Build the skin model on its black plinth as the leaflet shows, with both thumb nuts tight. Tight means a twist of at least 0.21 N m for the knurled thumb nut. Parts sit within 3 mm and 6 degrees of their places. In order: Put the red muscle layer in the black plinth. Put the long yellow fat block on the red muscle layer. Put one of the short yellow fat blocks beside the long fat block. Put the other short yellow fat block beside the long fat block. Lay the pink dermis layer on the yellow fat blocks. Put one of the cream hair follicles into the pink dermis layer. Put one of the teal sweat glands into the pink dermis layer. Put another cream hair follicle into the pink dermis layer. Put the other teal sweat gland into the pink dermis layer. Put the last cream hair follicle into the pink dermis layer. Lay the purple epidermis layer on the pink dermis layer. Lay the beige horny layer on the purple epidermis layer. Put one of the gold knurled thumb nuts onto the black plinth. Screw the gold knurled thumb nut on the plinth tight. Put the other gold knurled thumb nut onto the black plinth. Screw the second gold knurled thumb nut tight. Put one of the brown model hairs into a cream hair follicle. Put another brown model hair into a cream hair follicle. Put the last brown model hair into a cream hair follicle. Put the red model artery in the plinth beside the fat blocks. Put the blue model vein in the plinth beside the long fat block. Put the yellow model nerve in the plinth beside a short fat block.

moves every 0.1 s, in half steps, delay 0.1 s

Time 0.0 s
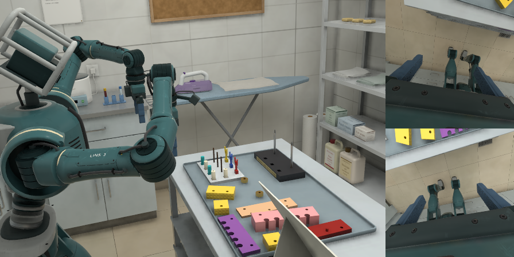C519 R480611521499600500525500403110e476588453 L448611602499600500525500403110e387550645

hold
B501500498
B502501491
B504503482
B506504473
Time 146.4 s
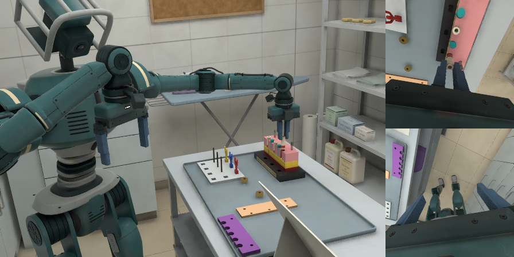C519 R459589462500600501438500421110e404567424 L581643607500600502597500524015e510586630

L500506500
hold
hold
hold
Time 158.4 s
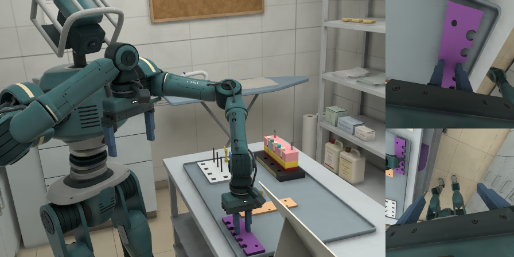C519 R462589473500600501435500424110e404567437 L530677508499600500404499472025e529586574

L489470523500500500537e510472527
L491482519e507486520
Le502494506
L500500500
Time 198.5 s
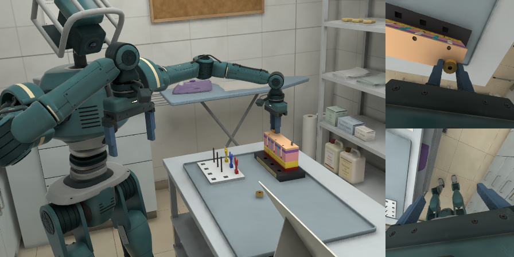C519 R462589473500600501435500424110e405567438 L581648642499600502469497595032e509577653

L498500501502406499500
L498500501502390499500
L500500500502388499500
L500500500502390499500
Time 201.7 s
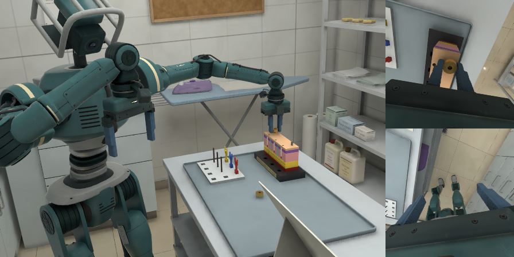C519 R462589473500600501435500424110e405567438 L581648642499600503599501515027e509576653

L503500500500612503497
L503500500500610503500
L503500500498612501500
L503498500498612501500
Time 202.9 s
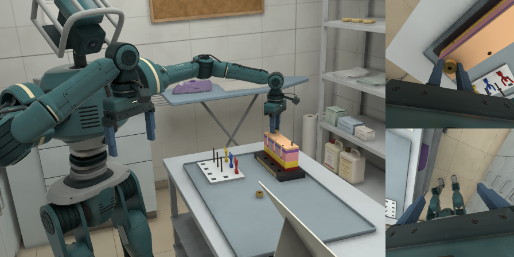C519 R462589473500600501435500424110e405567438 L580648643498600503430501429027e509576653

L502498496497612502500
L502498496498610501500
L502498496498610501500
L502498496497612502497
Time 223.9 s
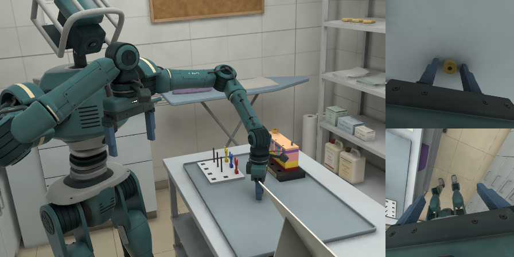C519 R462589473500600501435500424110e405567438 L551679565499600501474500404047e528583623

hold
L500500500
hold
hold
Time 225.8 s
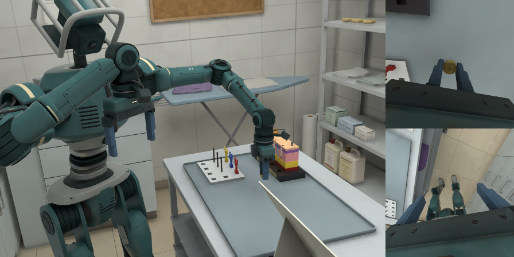C519 R462589473500600501435500424110e405567438 L557664572499600500509500400026e524578633

L537452545500426500500
L536452543500428500500
Re500502500 L536450543500428500500e488486518
L534454544500428500500
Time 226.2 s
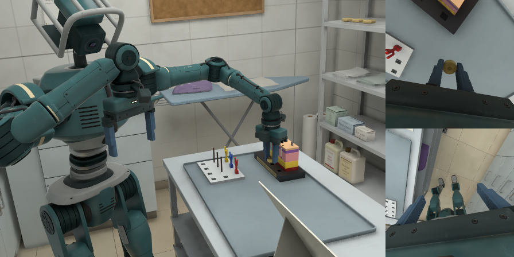C519 R462589473500600501435500424110e405567438 L566652583500600500566500425026e521577639

L537456545500426500500
L535464546501428502500
L537470545503428500500
L536478543502428499500
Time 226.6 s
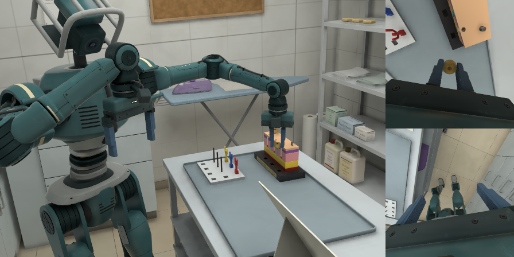C519 R462589473500600501435500424110e405567438 L574643593499600500596501471026e519575642

L535486542500428500500
L534492544500428500500
L535496542500430500500
L531502537500436500500
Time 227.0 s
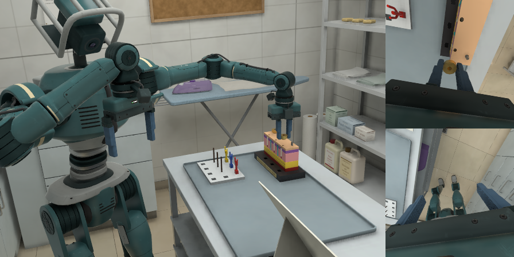C519 R462589473500600501435500424110e405567438 L581639602499600500597501526026e519575642

L524510530502452499500
Re500502500 L517514520502468499500e506494491
L510508510500484500500
hold
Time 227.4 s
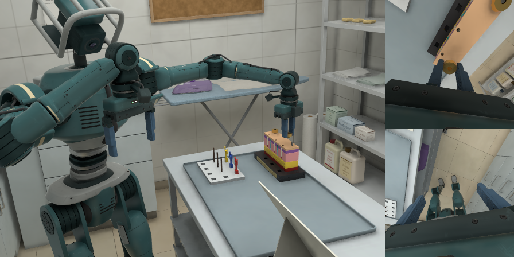C519 R462589473500600501435500424110e405567438 L587641609499600500580500559026e520575640

L498500501
hold
L500500500
L502502496
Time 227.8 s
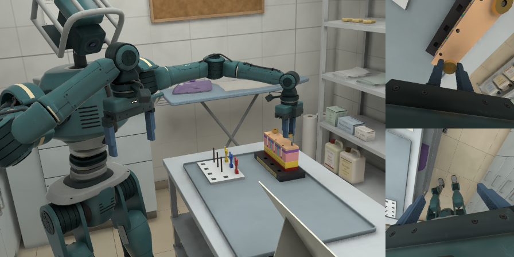C519 R462589473500600501435500424110e405567438 L587641609499600500579501561026e520574640

L504502492503500500500
L506502491
L507504493
L505504494
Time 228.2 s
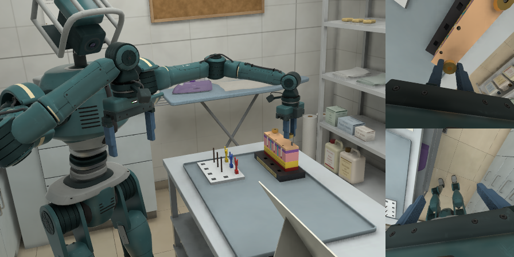C519 R462589473500600501435500424110e405567438 L588642608499600501579500561026e521574638

L505502494
L504502492501502502500
L505504494
L503508498
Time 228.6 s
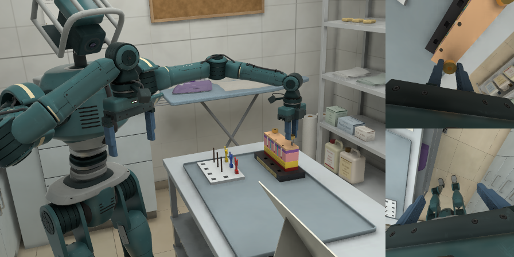C519 R462589473500600501435500424110e405567438 L589643607498600502579500561026e522574636

L502510499
L500508500
L500508500
L500506500
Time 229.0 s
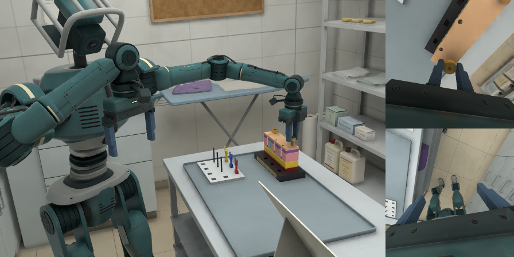C519 R462589473500600501435500424110e405567438 L590645606498600502580500560026e523575635

L500506500
L500506500
L500508500
L500510500
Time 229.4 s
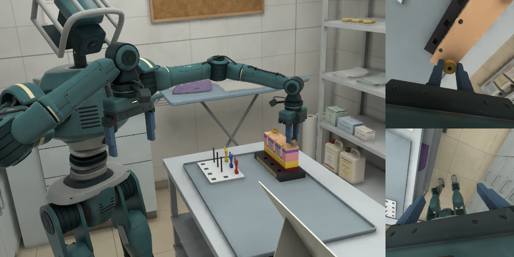C519 R462589473500600501435500424110e405567438 L590646606498600502580500561026e523575634

L500510500
hold
hold
hold
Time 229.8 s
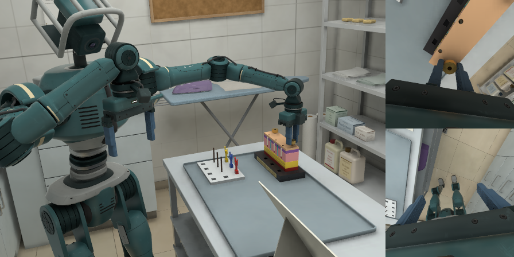C519 R462589473500600501435500424110e405567438 L590647606498600502580500561026e523576634

Re494492499 L500500500
hold
hold
hold
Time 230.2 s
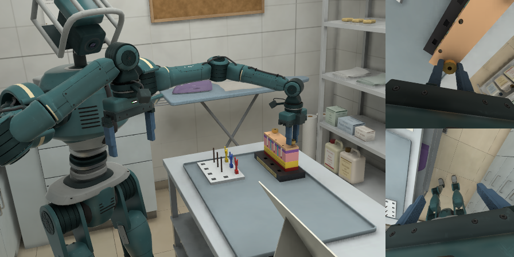C519 R462589473500600501434500424110e404566437 L590647606498600502580500561026e523576634

L500502500500512500507
L499502498500528500500
L499502498498560501500
L499502498498588501500
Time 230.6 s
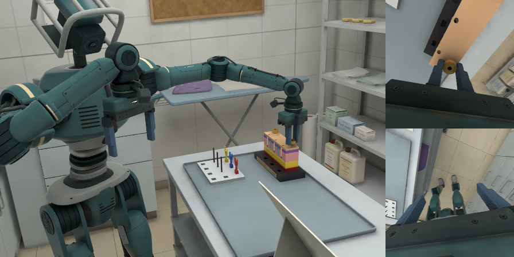C519 R462589473500600501435500424110e404566437 L590647606498600502588500547027e523576634

L499502498498602501500
L499502498500604503500
L499502498498604504500e503498498
L499502498498606504500
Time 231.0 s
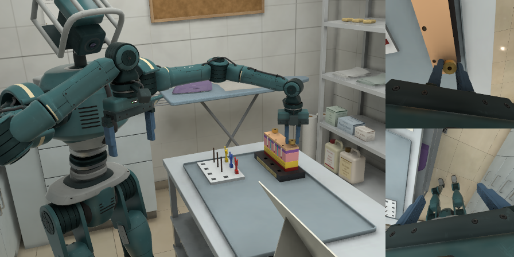C519 R462589473500600501435500424110e404566437 L590647606499600502597502474027e523577635

L499502498498604501500
L499502498500604503500
L499502498498606504500
L497502500498604504500e502498499
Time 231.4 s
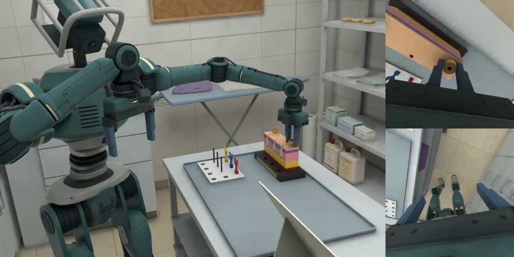C519 R462589473500600501435500424110e404566437 L590648606499600502550502413027e523577635

L497502500498604501500
L497502500498604501500
L497502500500604503500
L497502500500606503500
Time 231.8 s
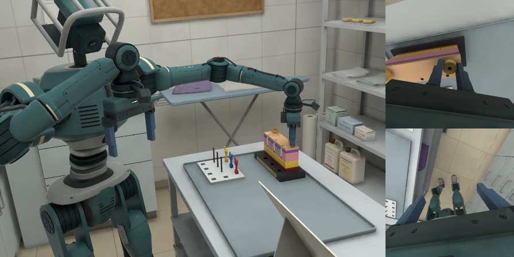C519 R462589473500600501435500424110e404566437 L590648606499600502474501403027e523577635

Re501500502 L497502500500604503500e500496497
L497502500500604503500
L497502500500604503500
L497502500498604504500
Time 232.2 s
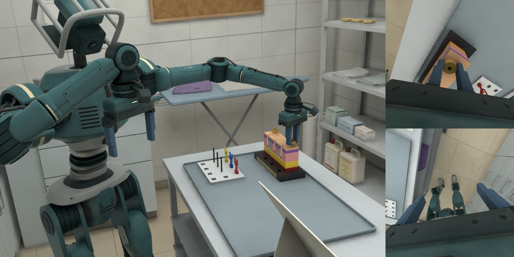C519 R462589473500600501435500424110e404566438 L590648606499600502413500450027e523577635

L497502500498604504500
L497500500497604502500e503498500
L498500501497604502500
L498500501500604503500
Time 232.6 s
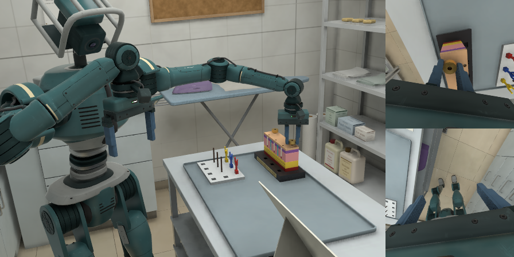C519 R462589473500600501435500424110e404566437 L590648606499600502401498516027e523577635

L498500501500606503500
L500500500500606503500
L500500500500604503500e502496499
L500500500498598501500
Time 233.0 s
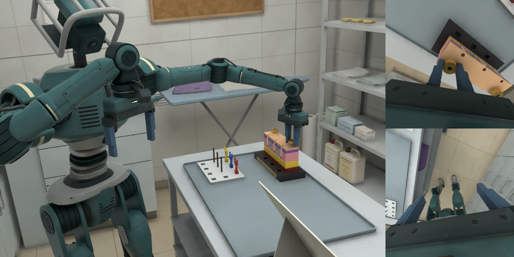C519 R462589473500600501435500424110e404566437 L590648606498600502450497586027e523578635

L500500500498574501500
L500500500498542501500
L500500500500518500500
L500500500500506500500
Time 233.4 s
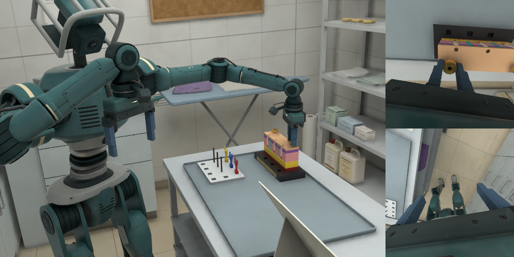C519 R462589473500600501435500424110e404566437 L590648606498600502494498600027e523577635

hold
hold
L500500500500488500514
L500502500500470500509
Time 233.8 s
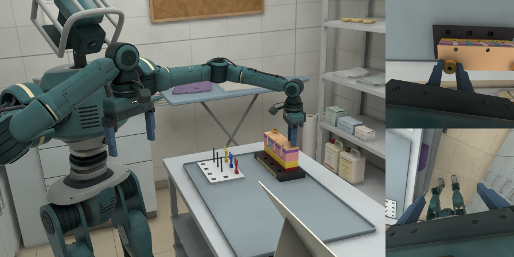C519 R462589473500600501435500424110e404566437 L590648606498600502495498600027e523577635

L500502500502436499500
L499500498502406499500
L499500498502394499500e500494500
L500500500502390499500
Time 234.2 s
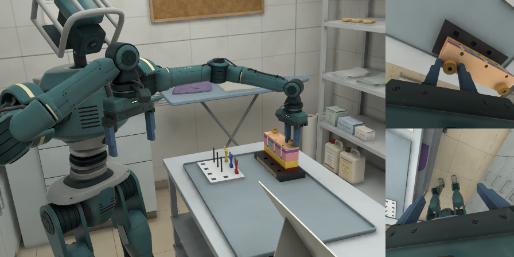C519 R462589473500600501435500424110e404566437 L589648606498600502444497583036e523578635

L500500500502388499500
L498500501502390499500
L500500500502388499500
Re501500502 L500500500502386499500e502494496
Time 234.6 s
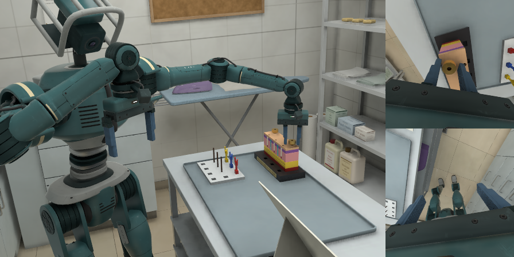C519 R462589473500600501435500424110e404566437 L589648606498600502401498514036e523577635

L500500500502390499500
L500498500502390499500
L498500501502390499500
L501500502502388499500
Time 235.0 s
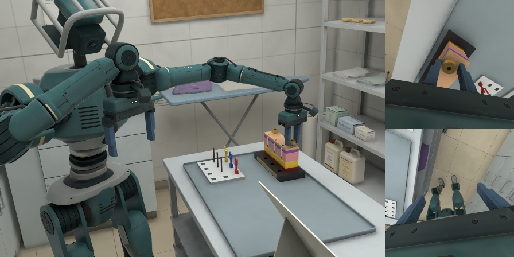C519 R462589473500600501435500424110e404566437 L589648606498600502423500436036e523577634

L502500499502388499500
L500500500502388499500e500496500
Re503506500 L500500500502390499500
L500500500502390499500e501498502
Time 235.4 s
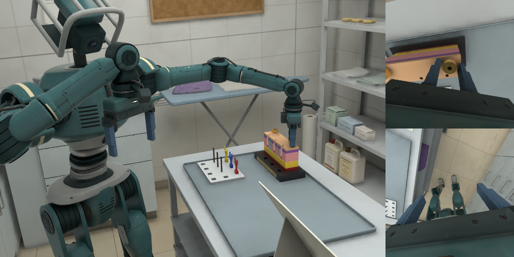C519 R462589473500600501435500424110e404566437 L590648606498600502497502400036e523577634

L500502500502388499500
L502498499500388497500
L500500500502390499500e500496503
L500500500502388499500
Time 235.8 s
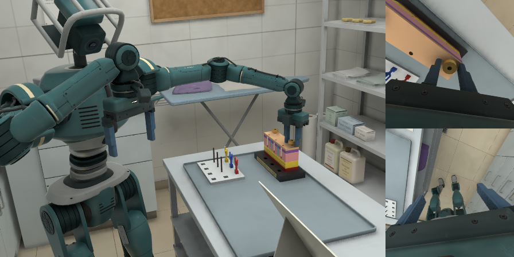C519 R462589473500600501435500424110e404567438 L590648606498600502572502431036e523577635

L500500500502390499500
L498500501502390499500
L498500501502388499500e500496503
L500500500502394499500
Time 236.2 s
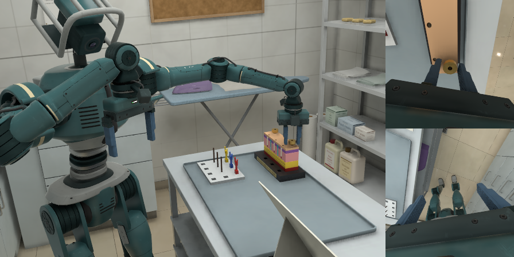C519 R462589473500600501435500424110e404566437 L589648606498600502600502506036e523577635

L502500499502422499500
L500502500502456499488
L500500500500492500500
L500500500500524500500
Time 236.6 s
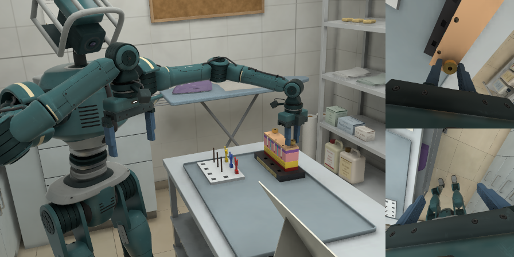C519 R462589473500600501435500424110e404566437 L590648606498600502585500552028e523576634

L499500498498560501500
Re501500502 L499500498498588501500e500496500
L499500498498602501500
L499500498498602501500
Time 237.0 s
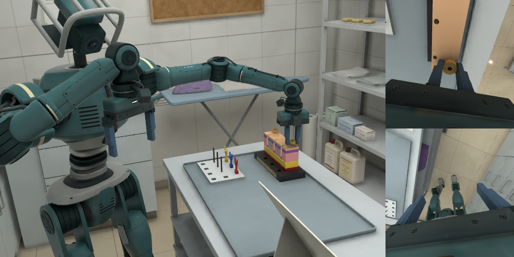C519 R462589473500600501435500424110e404566437 L590648606499600502600501505027e523576634

L499500498497602502500
L499500498498604504500
L499500498500602503500e502498499
L499500498498602501500
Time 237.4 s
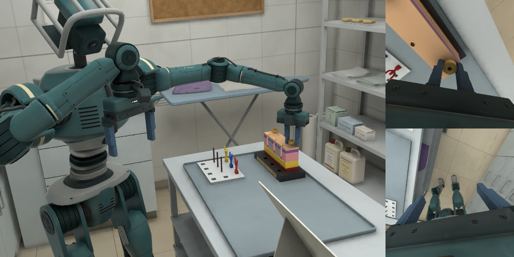C519 R462589473500600501435500424110e404566438 L590648606498600501575502434027e523577635

L499500498498604501500
L499500498498602501500
L499500498500602503500e502498499
L499500498500604503500
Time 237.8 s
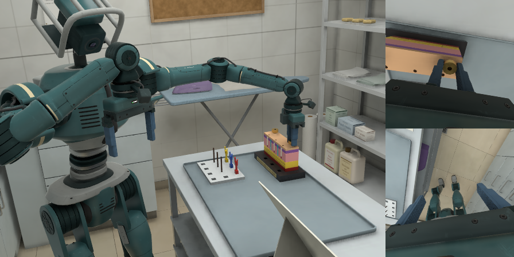C519 R462589473500600501435500424110e404566437 L590648606499600502508502400027e523577635

L499498498497604502500
L499498498497602502500
L499498498498604501500
L499500498498602501500e502496499
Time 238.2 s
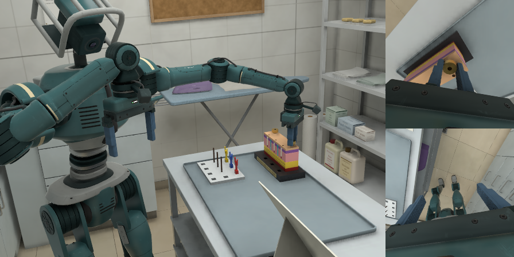C519 R462589473500600501435500424110e404566437 L590648606498600502436500423027e523577635

L499500498498602501500
L499498498498602501500
L499498498500604503500
L499498498498604504500
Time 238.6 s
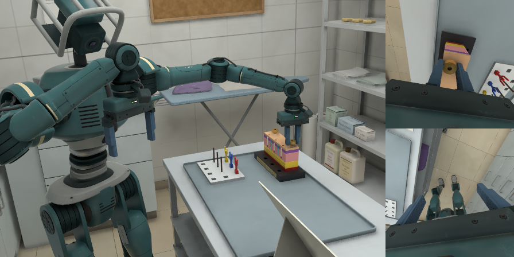C519 R462589473500600501435500424110e404566437 L590648606499600502402499480027e523577635

L499498498497604502500
Re501500502 L499498498498602501500e500494500
L499498498498604501500
L499498498498604501500
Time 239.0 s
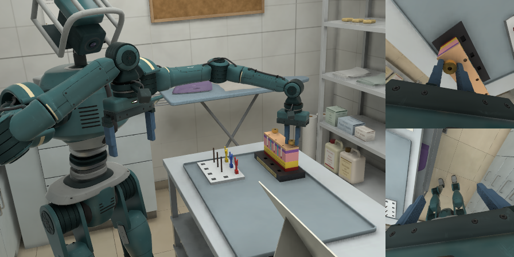C519 R462589473500600501435500424110e404566437 L590648606498600502421497562027e523577634

L499498498498604501500
L499498498498598501500
L499498498498574501500
L499498498498544501500
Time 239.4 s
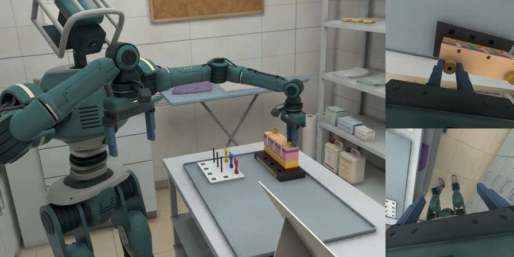C519 R462589473500600501435500424110e404566438 L590648606499600502476498597027e523578635

L499498498500518500500
hold
hold
L500500500500488500515
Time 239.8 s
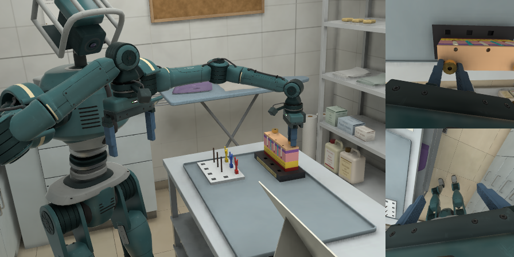C519 R462589473500600501435500424110e404566438 L590648606499600502496498600027e523578635

L499500498500470500509
L500500500500436500500e502494499
L501500502502406499500
L501500502502392499500
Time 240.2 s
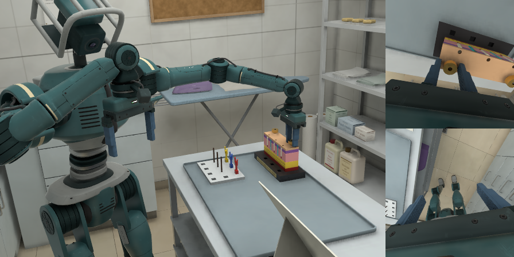C519 R462589473500600501435500424110e404566437 L590648606498600502463498593036e523578635

L498500501502388499500
L498500501502388499500
L500500500502388499500e501494502
L500500500500388497500
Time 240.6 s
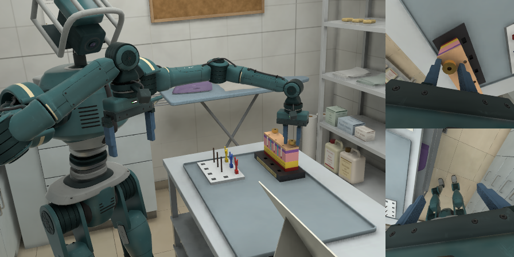C519 R462589473500600501435500424110e404566437 L589648606498600502406498535036e523578635

L502498499500390497500
L500500500500388500500
L500500500500388500500
L500500500502388499500e500496500
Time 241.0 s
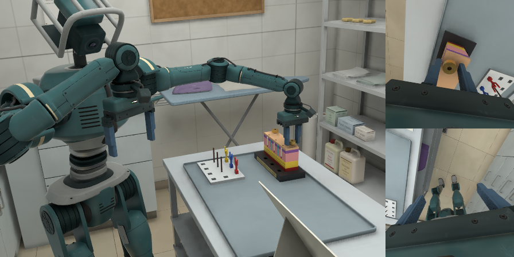C519 R462589473500600501435500424110e404566437 L590648606499600501412500453036e523577635

L500500500502390499500
L500500500502390499500
L500502500502388499500
Re501500502 L500500500500390497500e500494500
